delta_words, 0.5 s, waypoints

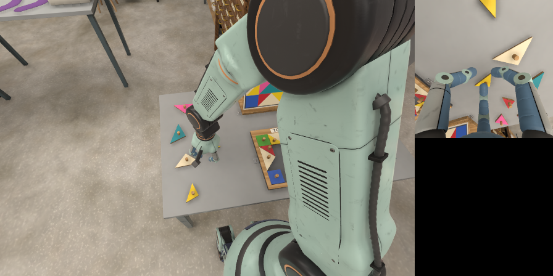R -3 637 297, 2 100 0, -65 1 76, 31, tips 0 -24 147, 20 12 146, -21 12 147. Base. Head -8 60. Camera 722, 0 87 50, 100 0 0

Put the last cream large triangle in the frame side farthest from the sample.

R left 81 down 24 away 8 cw 2 close 1i500500500m500500500 B500500500
